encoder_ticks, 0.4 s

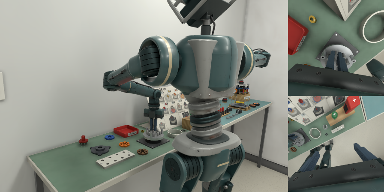R joints 100 80 -89 126 -82 98 -134, 337 -329 326, -1 0 -100, 1 -100 0, 110. L joints 71 12 -103 88 71 -73 32, 397 -5 68, -1 0 -100, -77 -64 0, 11. Torso joints 501. Base. Camera -599 629 503, 85 -48 -20, -49 -87 2
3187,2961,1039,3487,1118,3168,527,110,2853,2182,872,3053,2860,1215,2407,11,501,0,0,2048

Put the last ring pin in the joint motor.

3187,2961,1040,3487,1118,3168,528,110,2853,2183,871,3054,2859,1215,2407,26,500,0,0,2048
